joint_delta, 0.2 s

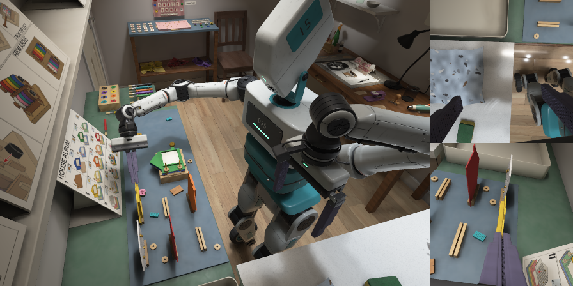R joints 72 45 -67 76 -67 67 -59, 586 -140 151, 16 72 -67, 98 -18 4, 1. L joints 12 135 20 107 -36 102 -153, 287 334 403, 0 0 -100, 0 -100 0, 128. Torso joints 387. Base. Camera 634 570 912, -36 -67 -65, -89 45 3

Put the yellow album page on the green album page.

R503501501501500502503499 B500500500
